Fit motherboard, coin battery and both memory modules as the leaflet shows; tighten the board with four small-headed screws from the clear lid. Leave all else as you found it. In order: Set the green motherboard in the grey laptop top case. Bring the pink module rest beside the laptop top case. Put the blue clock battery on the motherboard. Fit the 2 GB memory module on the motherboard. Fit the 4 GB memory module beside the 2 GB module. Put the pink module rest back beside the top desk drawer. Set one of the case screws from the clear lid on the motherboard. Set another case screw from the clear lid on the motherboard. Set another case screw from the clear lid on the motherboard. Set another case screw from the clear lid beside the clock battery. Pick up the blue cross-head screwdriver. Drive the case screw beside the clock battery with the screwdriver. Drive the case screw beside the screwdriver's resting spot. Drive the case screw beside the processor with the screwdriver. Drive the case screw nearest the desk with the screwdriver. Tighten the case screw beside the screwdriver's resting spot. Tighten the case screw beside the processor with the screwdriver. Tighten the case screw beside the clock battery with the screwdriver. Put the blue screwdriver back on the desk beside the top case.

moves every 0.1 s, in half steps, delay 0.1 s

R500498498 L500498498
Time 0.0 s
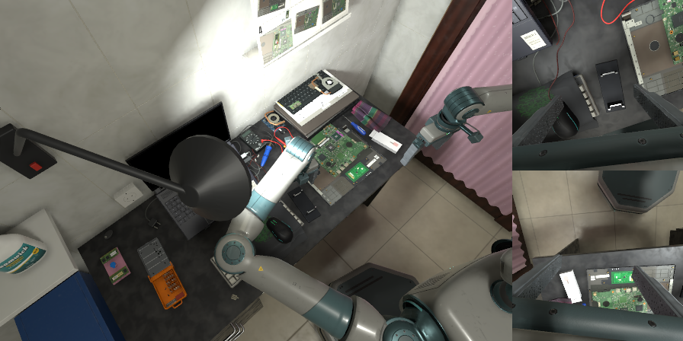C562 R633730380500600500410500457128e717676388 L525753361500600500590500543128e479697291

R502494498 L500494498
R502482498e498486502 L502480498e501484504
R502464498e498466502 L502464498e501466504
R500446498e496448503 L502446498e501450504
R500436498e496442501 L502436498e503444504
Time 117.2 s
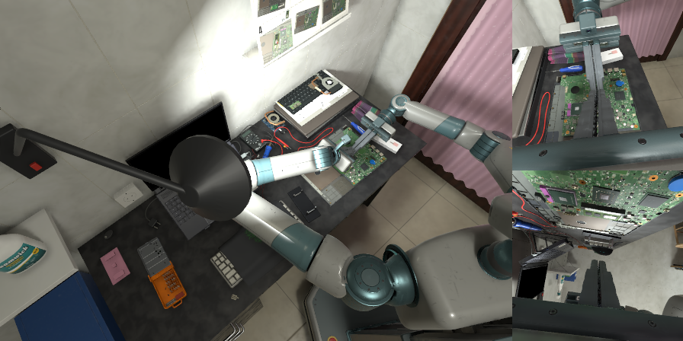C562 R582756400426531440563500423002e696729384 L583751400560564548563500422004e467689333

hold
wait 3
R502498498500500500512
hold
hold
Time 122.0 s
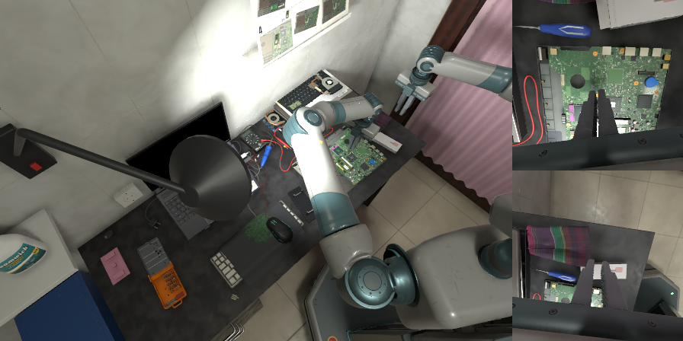C562 R639750444500600500563500422014e706680392 L592777420500600500574500432004e528677373

L500512498
L500508498
L498504498
L498502498
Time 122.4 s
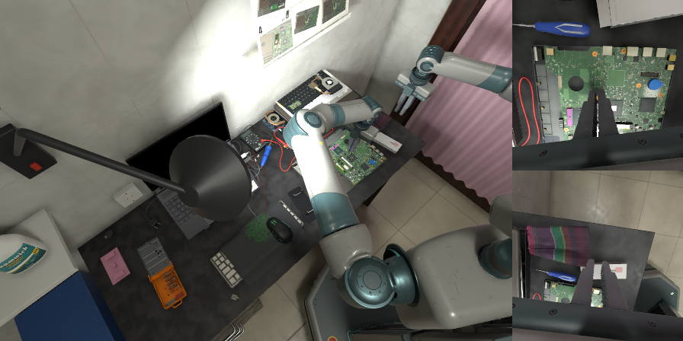C562 R639750444500600500563500422014e706680392 L592780420500600500574500432004e528679374

L498500498
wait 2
L498498498
L500494498
hold
L502494500
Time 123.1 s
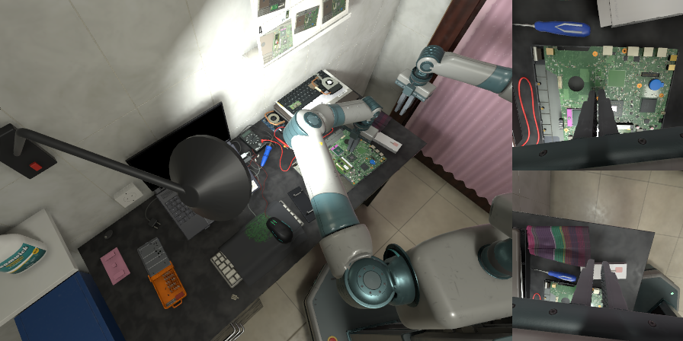C562 R639750444500600500563500422014e706680392 L592780420500600500574500432004e528679374

L502498500
L500500500
L500502498
L498504498
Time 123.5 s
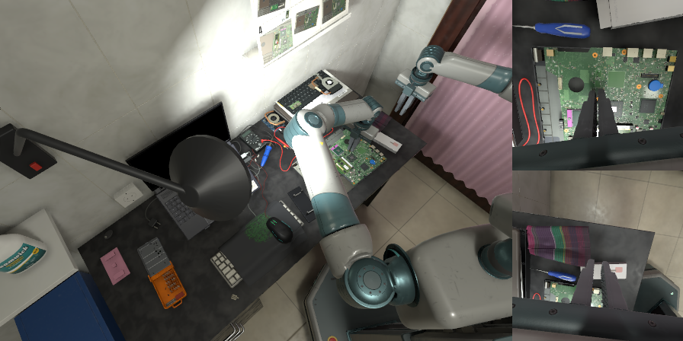C562 R639750444500600500563500422014e706680392 L593780420500600500574500432004e529679374

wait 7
L498500498
hold
hold
L500498498
L500496498
hold
L497496496
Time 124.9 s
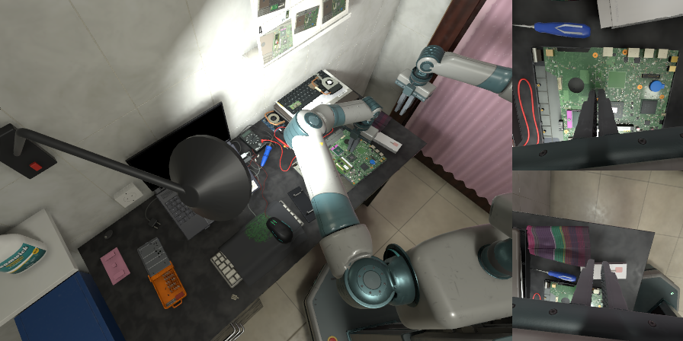C562 R639750444500600500563500422014e706680392 L593781420500600500574500432004e529680374

L497498496
hold
L500502498
L500502498
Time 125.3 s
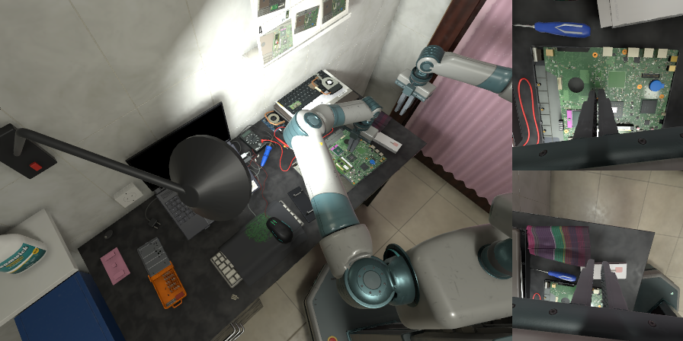C562 R639750444500600500563500422014e706680392 L592781420500600500574500432004e528680374

hold
hold
L500498498
L500496498
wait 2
L499498496
hold
L500502498
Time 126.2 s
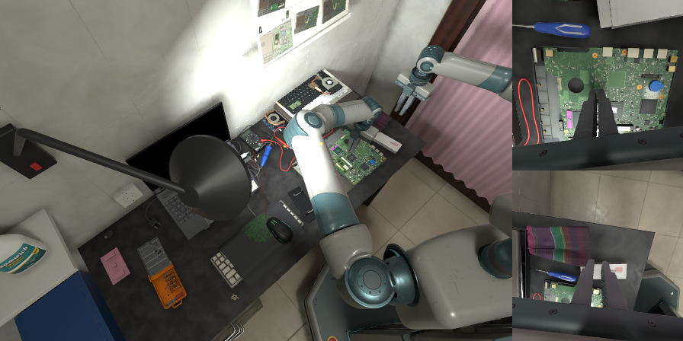C562 R639750444500600500563500422014e706680392 L593781420500600500574500432004e529680374

hold
hold
L498498498
L498496498
hold
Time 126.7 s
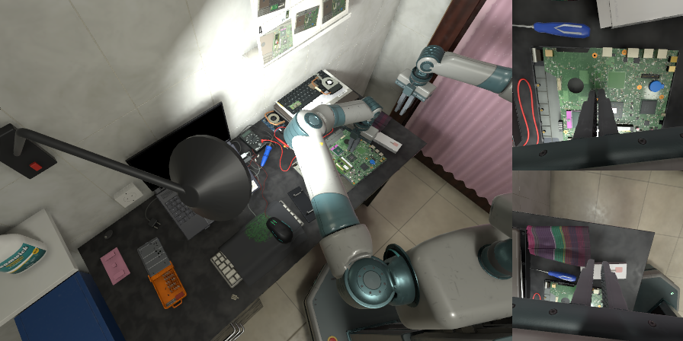C562 R639750444500600500563500422014e706680392 L593781420500600500574500432004e529680374

hold
L499498496
hold
L500500498
L498502498
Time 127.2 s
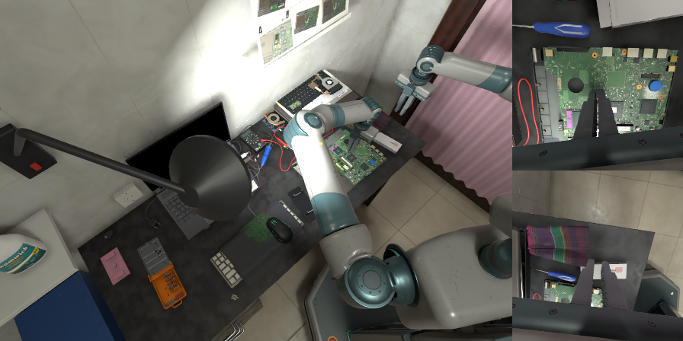C562 R639750444500600500563500422014e706680392 L593781420500600500574500432004e529680374

Le506498501
hold
hold
hold
L498498498
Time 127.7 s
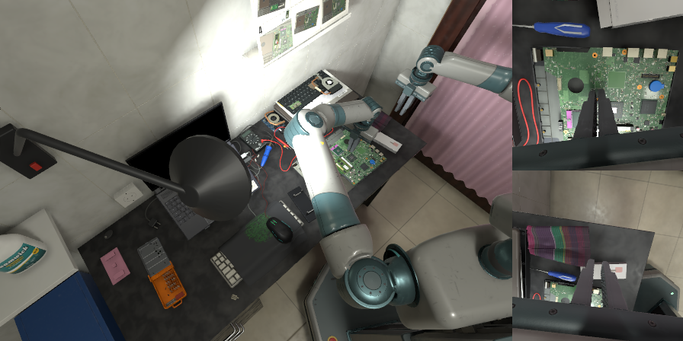C562 R639750444500600500563500422014e706680392 L593781420500600500574500432004e529679374

L498496498
hold
L499496496
L499498496
hold
L498502498
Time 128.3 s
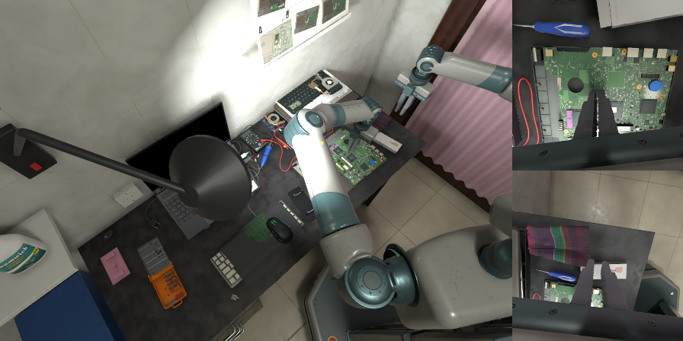C562 R639750444500600500563500422014e706680392 L592781420500600500574500432004e529679374

hold
hold
L500498498
L500496498
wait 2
L500498498
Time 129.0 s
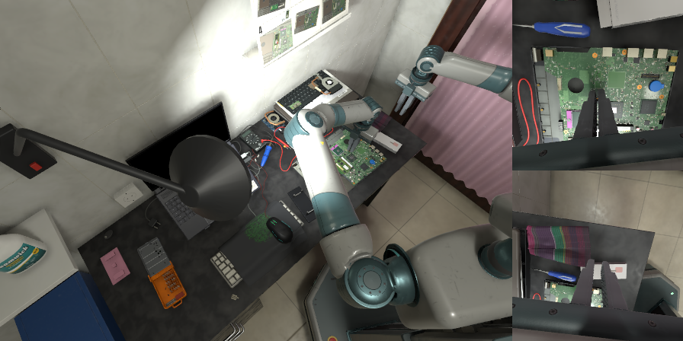C562 R639750444500600500563500422014e706680392 L593781420500600500574500432004e529679374

hold
L500502498
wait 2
L498498498
L498496498
hold
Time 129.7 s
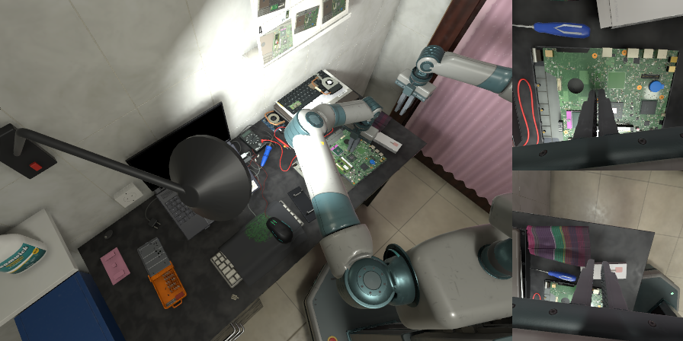C562 R639750444500600500563500422014e706679392 L593781420500600500574500432004e529679374

hold
L500498498
L500500498
L500502498
hold
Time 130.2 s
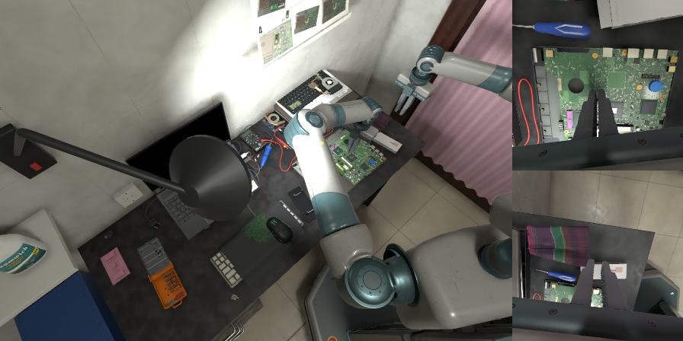C562 R639750444500600500563500422014e706680392 L593781420500600500574500432004e529679374

hold
L500498498
L500496498
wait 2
L500498498
L499500496
hold
L500502498
hold
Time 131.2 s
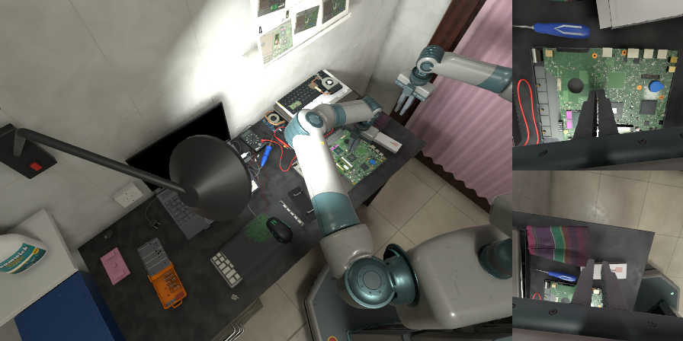C562 R639750444500600500563500422014e706680392 L593781420500600500574500432004e529679374

L498502498
hold
hold
L498498498
L498496498
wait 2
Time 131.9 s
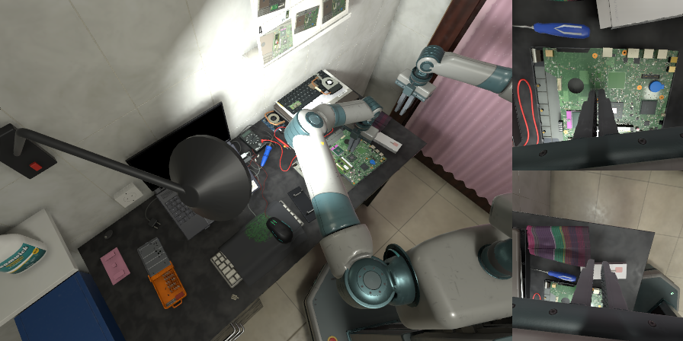C562 R639750444500600500563500422014e706680392 L593781420500600500574500432004e529679374

hold
L500500498
L500502498
hold
hold
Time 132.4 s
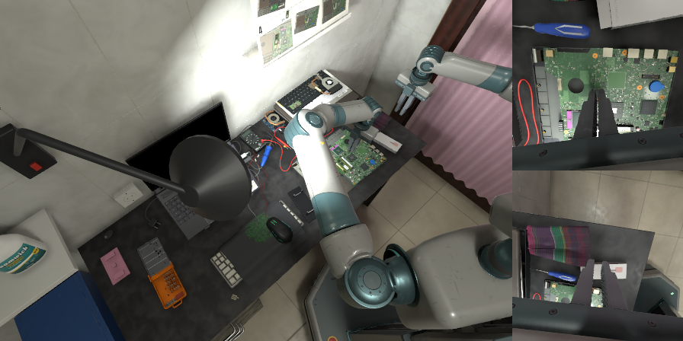C562 R639750444500600500563500422014e706679392 L593781420500600500574500432004e529679374

hold
L497496496
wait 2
L497498496
L497500496
L498502498
hold
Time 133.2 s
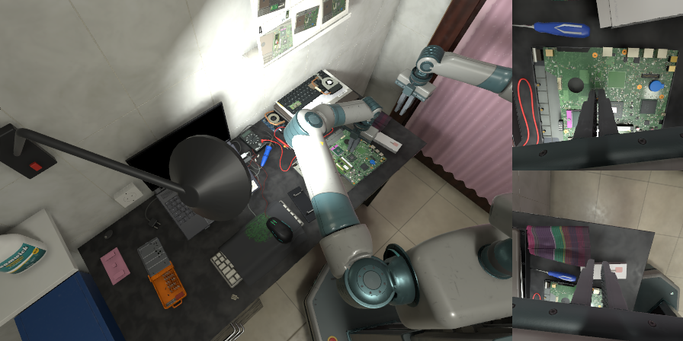C562 R639750444500600500563500422014e706680392 L593781420500600500574500432004e529679374

L500502498
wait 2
L500498498
hold
L500496498
hold
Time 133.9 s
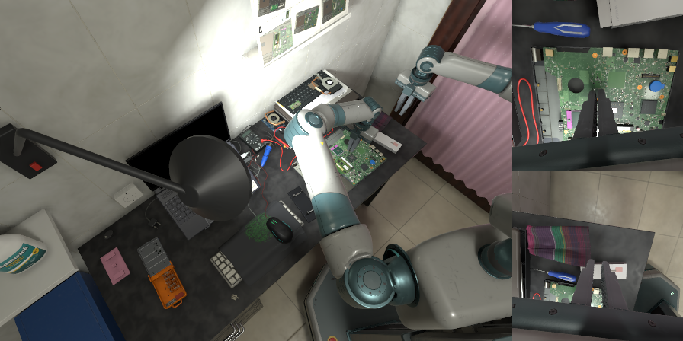C562 R639750444500600500563500422014e706680392 L593781420500600500574500432004e529680374

L500498498
L500500498
L500502498
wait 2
L500500498
L500496498
hold
L497496496
L497498496
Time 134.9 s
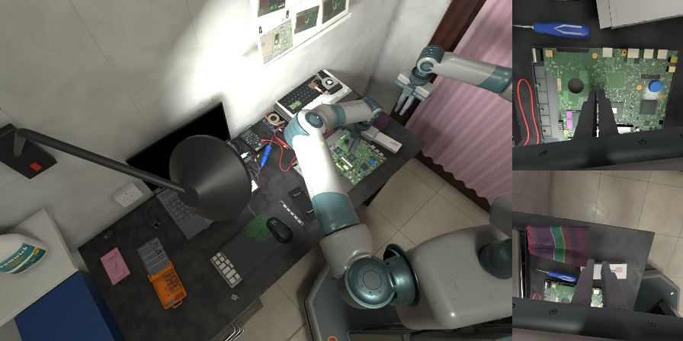C562 R639750444500600500563500422014e706680392 L593781420500600500574500432004e529680374

L497500496
L498502498
hold
hold
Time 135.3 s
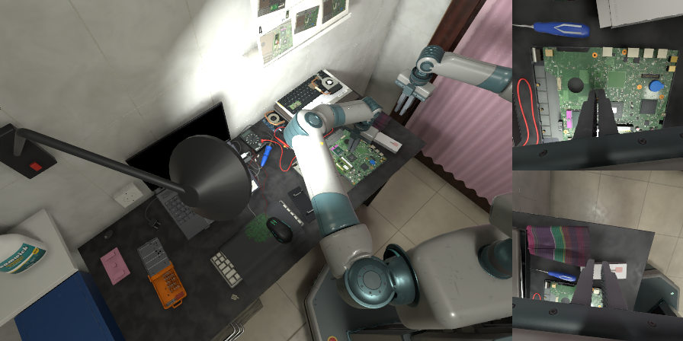C562 R639750444500600500563500422014e706679392 L593781420500600500574500432004e529680374

L500498498
L500496498
L498496498
L498496500
L498498500
L498500498
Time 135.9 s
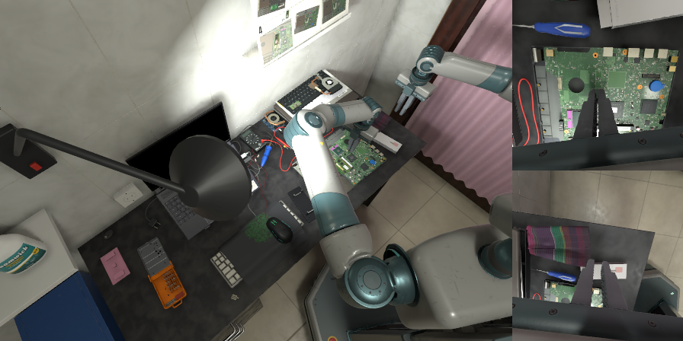C562 R639750444500600500563500422014e706680392 L592781420500600500574500432004e529680374

L498502498
hold
hold
L500498498
L500496498
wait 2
L499498496
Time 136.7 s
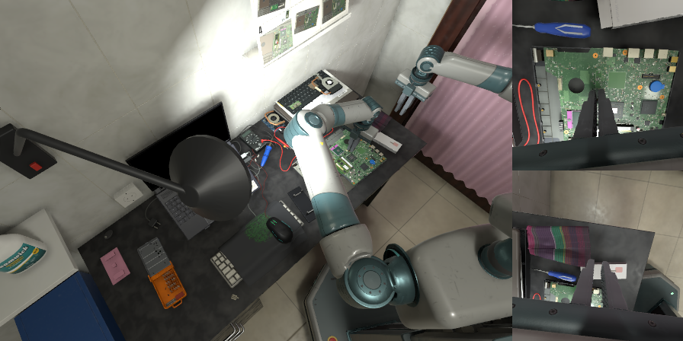C562 R639750444500600500563500422014e706680392 L592781420500600500574500432004e529680374

L499500496
L500502498
L500502498
hold
hold
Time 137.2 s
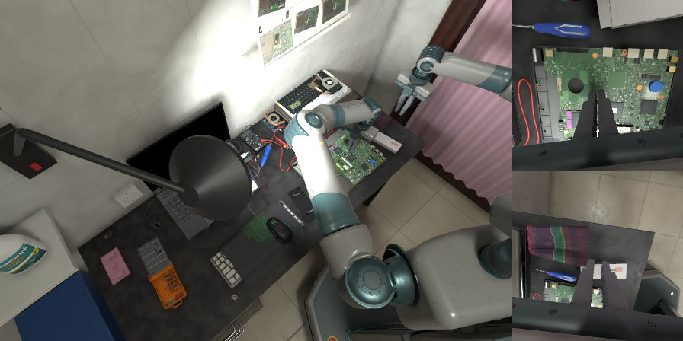C562 R639750444500600500563500422014e706679392 L593781420500600500574500432004e529680374

L500498498
L500496498
L499496496
L497496496
L497498496
L497500496
hold
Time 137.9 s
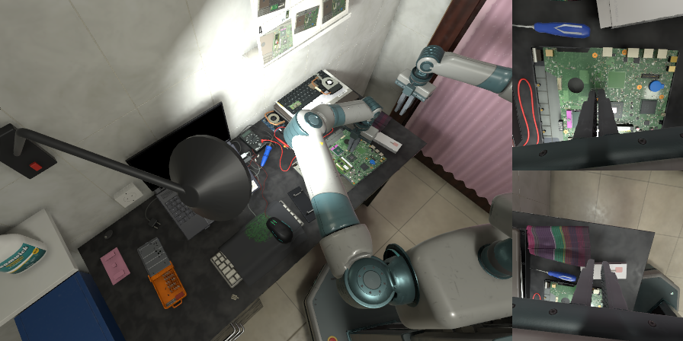C562 R639750444500600500563500422014e706680392 L593781420500600500574500432004e529680374

L498502498
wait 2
L500498498
hold
L500496498
hold
L500498498
L500500498
hold
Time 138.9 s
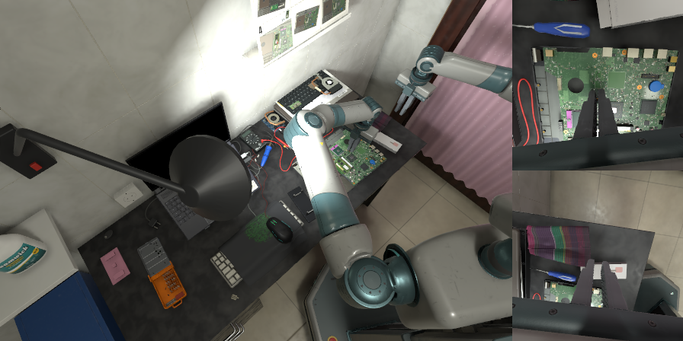C562 R639750444500600500563500422014e706680392 L593781420500600500574500432004e529680374

L500502498
hold
hold
L500498498
L500496498
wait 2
L500498498
hold
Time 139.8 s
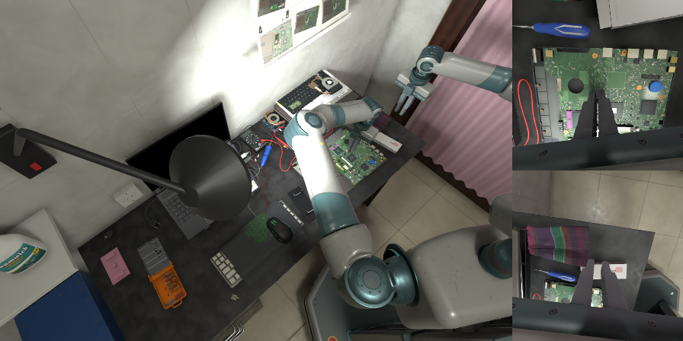C562 R639750444500600500563500422014e706680392 L593781420500600500574500432004e529680374

L500502498
hold
hold
L498498498
L498496498
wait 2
L499498496
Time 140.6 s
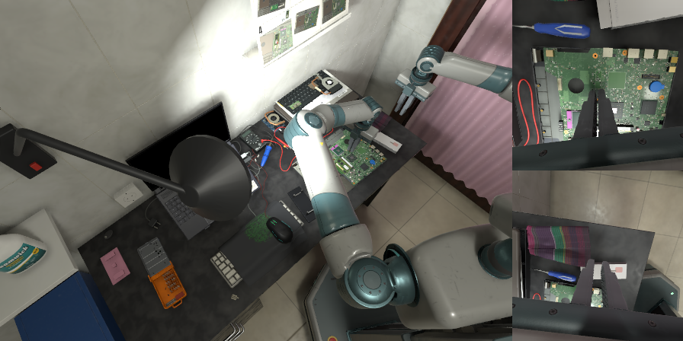C562 R639750444500600500563500422014e706680392 L593781420500600500574500432004e529680374

L499500496
hold
L498502498
hold
hold
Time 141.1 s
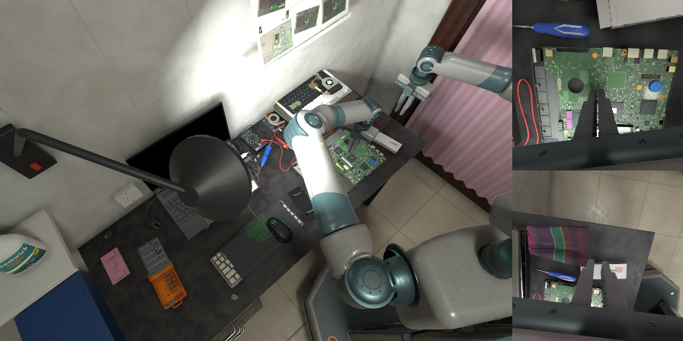C562 R639750444500600500563500422014e706679392 L593781420500600500574500432004e529680374

L500498498
L500496498
hold
L498496498
L498498498e506496501
L498500498e509500503
hold
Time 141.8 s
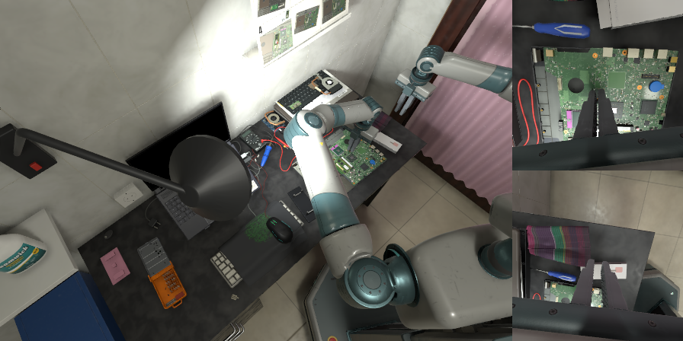C562 R639750444500600500563500422014e706680392 L593781420500600500574500432004e529680374

L500502498
hold
hold
L498500498500496500490
L498502498500490500500
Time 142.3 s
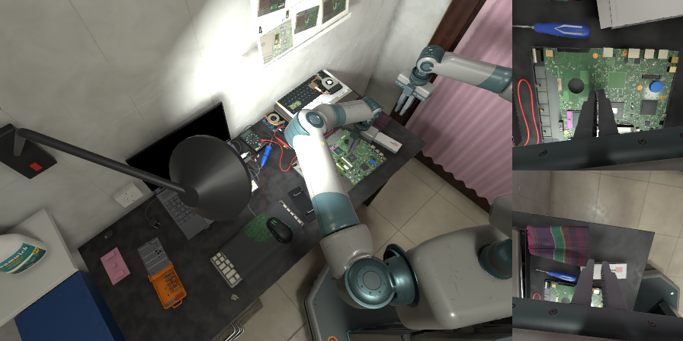C562 R639750444500600500563500422014e706680392 L593781420500600500574500432004e530679374

L498502498500484500500
L498504498502484500500
hold
hold
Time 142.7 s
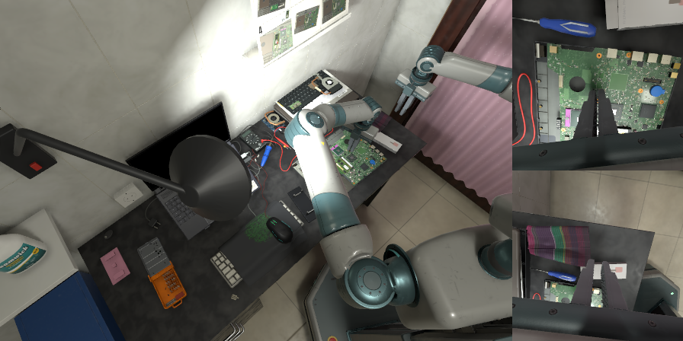C562 R639750444500600500563500422014e706680392 L593781420500600500579500439004e530679374

L499504496500514500500
L501504496500530500500
L501504496500540500500
L501504496500542500500
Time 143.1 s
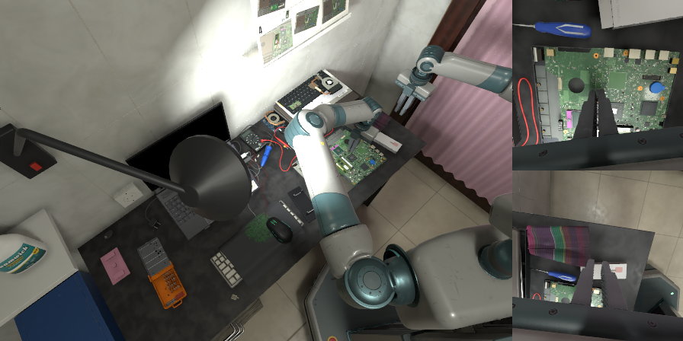C562 R639750444500600500563500422014e706680392 L593781420500600500572501431004e529680374

L501504496500530498500
hold
L500502498
L500500498
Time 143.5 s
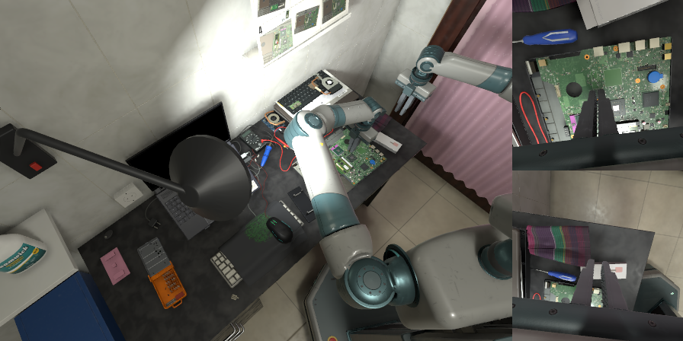C562 R639750444500600500563500422014e706680392 L593781420500600500560500420004e529681374

hold
hold
L500500498500500500509
hold
hold
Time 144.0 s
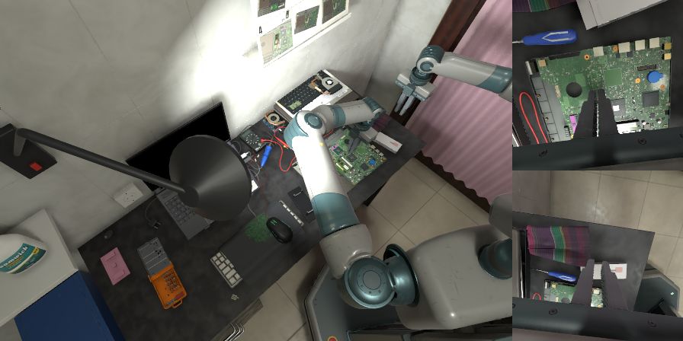C562 R639750444500600500563500422014e706680392 L593781420500600500560500420004e529681374

L499500496502500500510
L499500496502500500505
L498498498500500500497
L498498498
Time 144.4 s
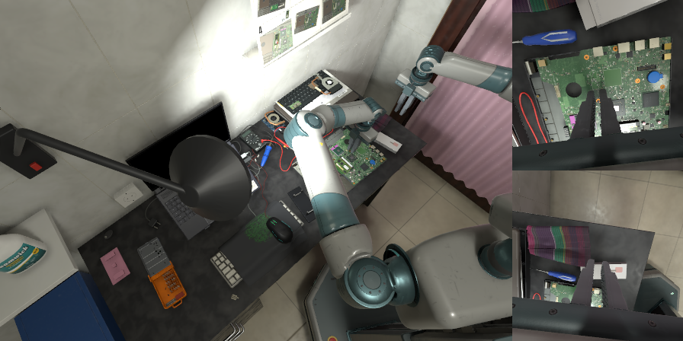C562 R639750444500600500563500422014e706680392 L593781420500600501560500420009e529681374

hold
L500498498500500500497
hold
hold
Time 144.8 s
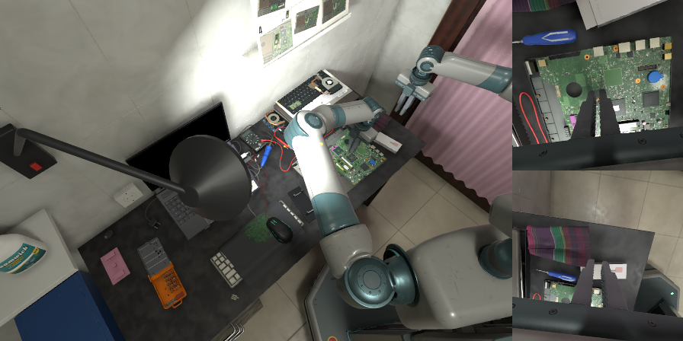C562 R639750444500600500563500422014e706680392 L593781420500600500560500420007e529681374

L498498498502500500503
hold
L498498498
hold
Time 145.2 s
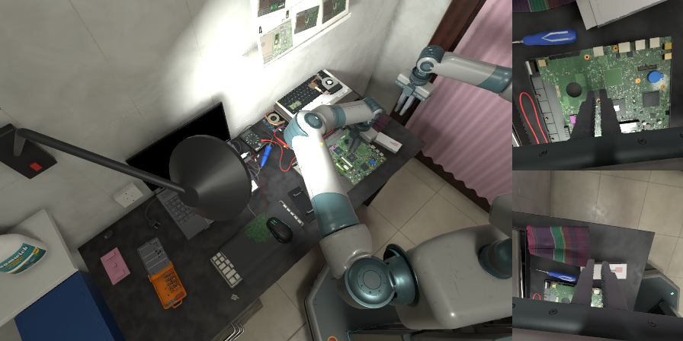C562 R639750444500600500563500422014e706680392 L593781420500600501560501420009e529681374

hold
L500496498
L500494498
L500486498e502492500
L499478496e504488501
L498470498e502482500
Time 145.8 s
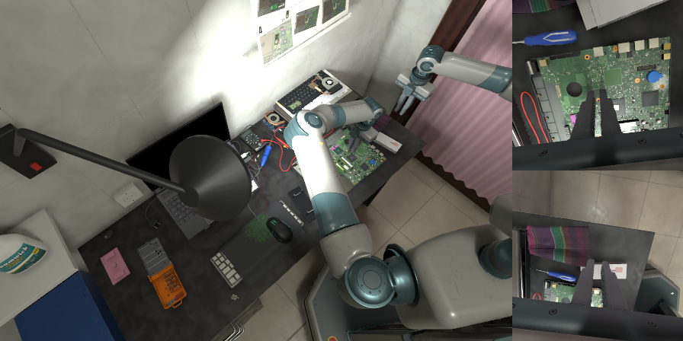C562 R639750444500600500563500422014e706679392 L593780420500600501560501420009e529680374

L497468496
L498470498
L500476498
L499486496
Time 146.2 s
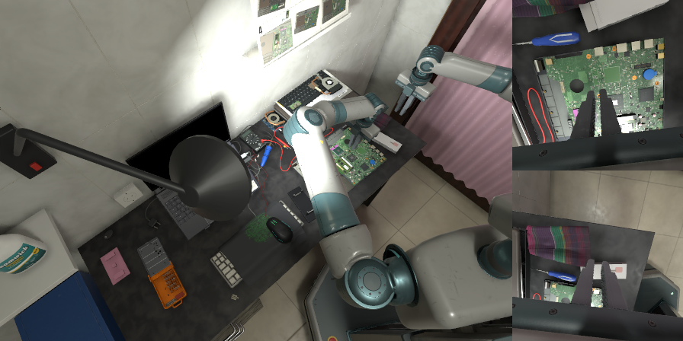C562 R639750444500600500563500422014e706680392 L593775420500600501560501420009e528676373

hold
hold
hold
L487494484500502500500
L470488469500504500506
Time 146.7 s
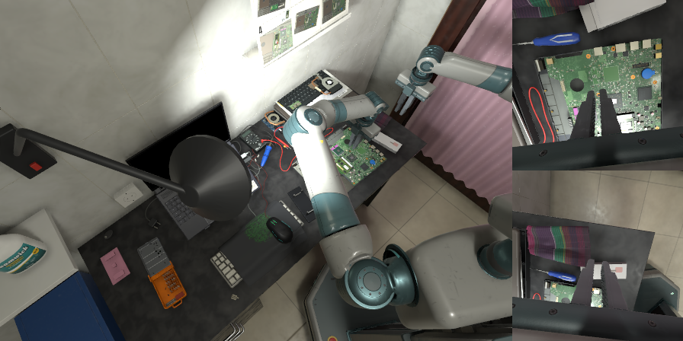C562 R639750444500600500563500422014e706680392 L593774420500600501560501420009e528675373

L443476441500508500500
L421468418500510498505e407460465
L404462399500512498500e388458452
L398460390498514500506e382458441
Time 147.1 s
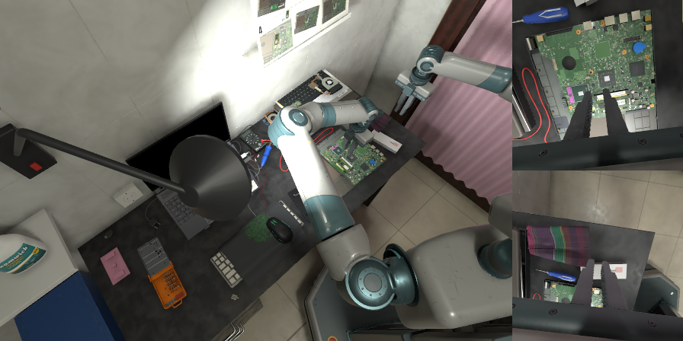C562 R639750444500600500563500422014e706680392 L583770409500600501556501417020e517670370

L395460386498514500500e383466433
L396458388498514500505e383464423
L394458388498514500500e386468414
L393460386496516501505e388472406
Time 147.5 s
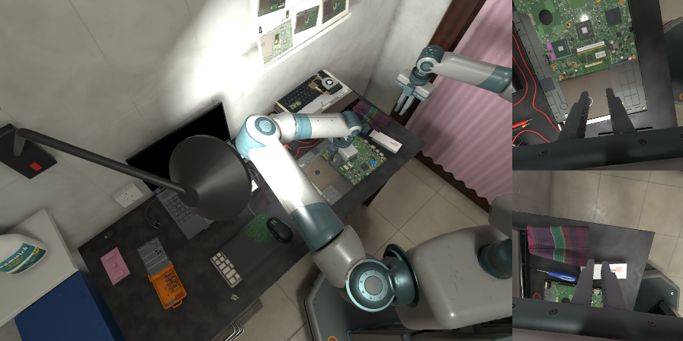C562 R639750444500600500563500422014e706680392 L564763390501600502549501413031e495662357

L391462387496516501500e393478397
L390466391498516500500
L381474397498518500500
L372484404498522502500
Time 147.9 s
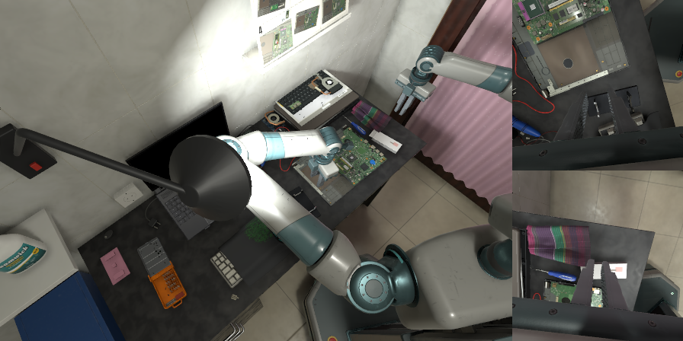C562 R639750444500600500563500422014e706680392 L544756370501600501540501408036e475658338

L365492410498526502500e402524344
L361496412498526502500e412534332
L360498415498526500500e424544320
L360500415498526502500
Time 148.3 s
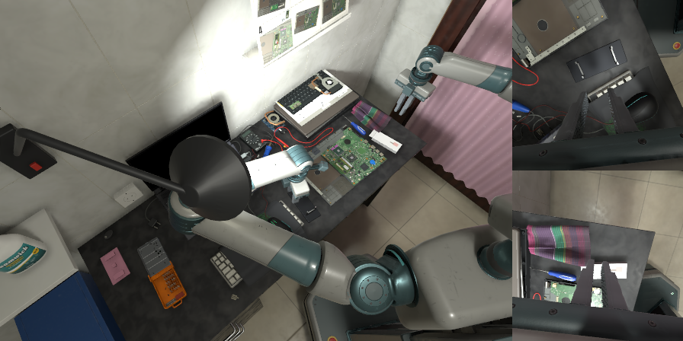C562 R638750444500600500563500422014e706680392 L520755354501600501526501403036e456662309

L360500416498528502500
L360500416498528502500
L360500416498526502500
L358500415498526502500
